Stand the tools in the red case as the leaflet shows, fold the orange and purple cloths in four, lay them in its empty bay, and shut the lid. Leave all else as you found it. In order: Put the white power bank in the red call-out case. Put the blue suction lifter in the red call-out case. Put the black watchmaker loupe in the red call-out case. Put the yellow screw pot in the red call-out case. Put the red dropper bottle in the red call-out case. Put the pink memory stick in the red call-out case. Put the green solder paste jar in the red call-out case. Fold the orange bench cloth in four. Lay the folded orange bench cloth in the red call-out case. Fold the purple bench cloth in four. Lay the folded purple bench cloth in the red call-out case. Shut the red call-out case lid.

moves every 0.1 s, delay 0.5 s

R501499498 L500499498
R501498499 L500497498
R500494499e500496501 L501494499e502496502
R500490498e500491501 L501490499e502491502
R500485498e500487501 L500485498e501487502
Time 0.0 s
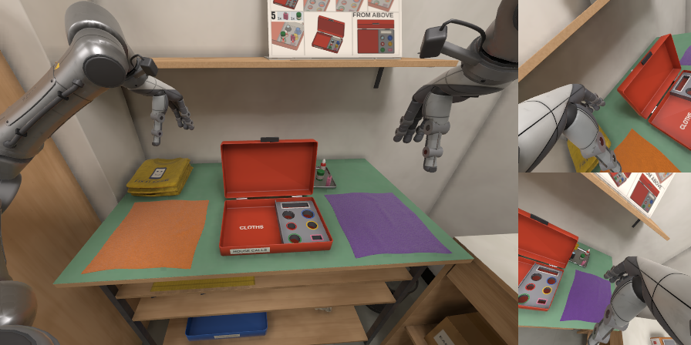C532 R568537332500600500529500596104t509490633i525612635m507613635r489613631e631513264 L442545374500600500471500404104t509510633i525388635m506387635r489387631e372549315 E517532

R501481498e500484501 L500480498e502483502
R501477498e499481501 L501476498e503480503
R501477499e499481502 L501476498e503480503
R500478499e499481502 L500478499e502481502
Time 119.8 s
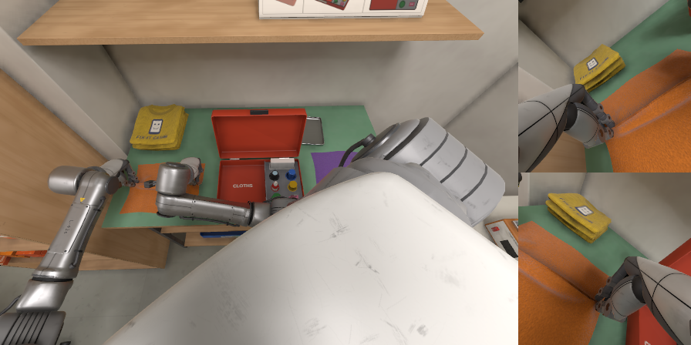C560 R436666340500600499497501600000t516538634i525550634m506549635r489546560e519638293 L378666338500600499504499400000t517461634i526448635m506448635r489454560e389617227 E460560

R501500499t502518494 Lt502482494
Rt502518494i497493497 Lt502482493i497509496
Rt502518494 Lt502482493
Rt502518494 Lt502482494
Rt502518494 Lt502482494
R501498499t502518494 L502498499t502482494
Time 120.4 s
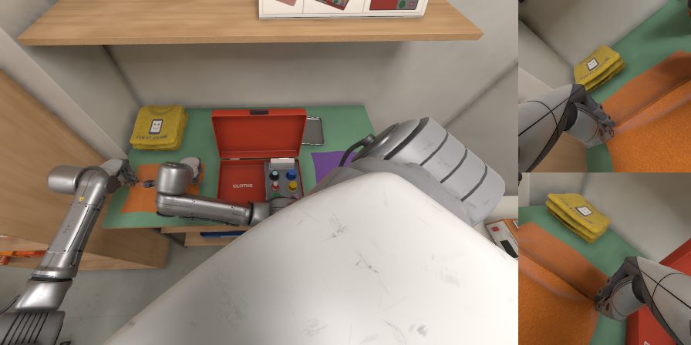C560 R436666340500600499497501600000t516538634i526550634m506549635r489547560e519638293 L378666338500600499504499400000t517460634i526448635m506448635r489454560e389617227 E460560

R502489500501500500500t502518494 L501488500501501500500t502482494
R502477502503500500500t502518494 L500477502503501500500t502482494
R502465504505500501500t502518494e493496511 L499465505504500501500t502482494
R502458507506500501500t502518494e491495515 L498458507505500501500t502482494
R502457512506500500500t502518494e488493517 L499456511506501500500t502482494
R501460515506501500500t502518494e487491518 L499458515506500500500t502482494
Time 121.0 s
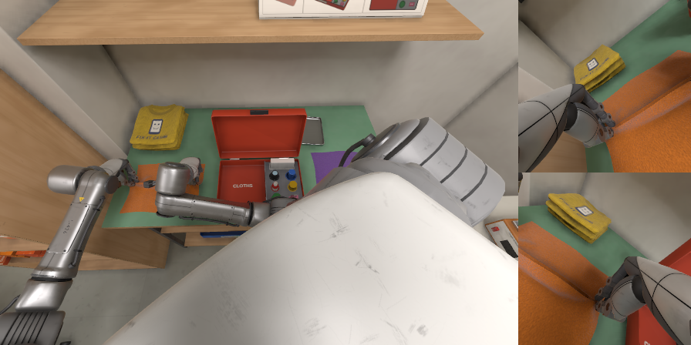C560 R436665340500600499497501600000t516538634i525550634m506549635r489547560e519638293 L378665338500600499504499400000t517460634i527448635m506448635r489454560e388616226 E460560

R501467514506500500500t502518494 L499466514505500500500t502482494
R501477511504500500500t502518494 L500477511504500500500t502482494
R502488506502500499500t502518494 L500487506t502482494
Rt502518494 L500495501t502482493
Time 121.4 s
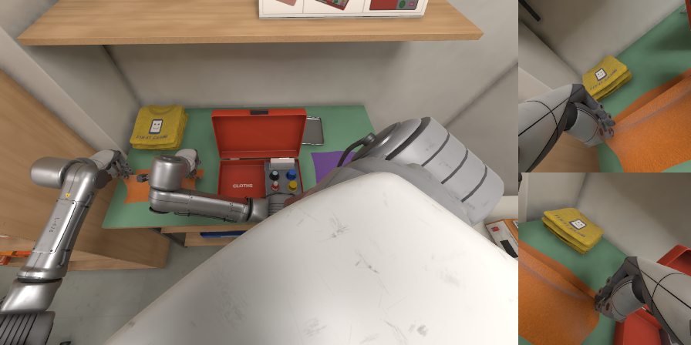C560 R436649343499600507497493600000t516538634i525550634m506549635r489547560e515636298 L377650341499600506503506400000t517460634i527448635m506447635r489454560e385613227 E460560

Rt502518494 Lt502483493
Rt502518494 L500499499t502483493
Rt502518494 Lt502482494
R502500500t502518494 Lt502482494
